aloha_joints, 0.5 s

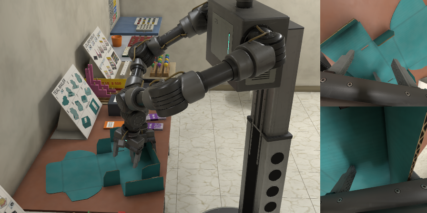R joints 60 16 -102 82 -47 -15 55, 445 -35 17, -1 34 -94, -100 -3 0, 86. L joints 78 18 -107 88 -58 -17 24, 540 104 123, 17 -13 -98, 70 -68 21, 86. Torso joints 869. Camera 680 1389 1006, -19 -87 -45, -98 22 -1
[1.361, 0.309, -1.873, 1.542, -1.013, -0.304, 0.411, 0.78, 1.041, 0.283, -1.786, 1.435, -0.814, -0.264, 0.968, 0.78, 0.869]

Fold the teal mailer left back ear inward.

[1.247, 0.146, -1.782, 1.122, -1.084, -0.350, 0.965, 0.78, 1.034, 0.261, -1.790, 1.373, -0.827, -0.209, 0.953, 0.78, 0.868]
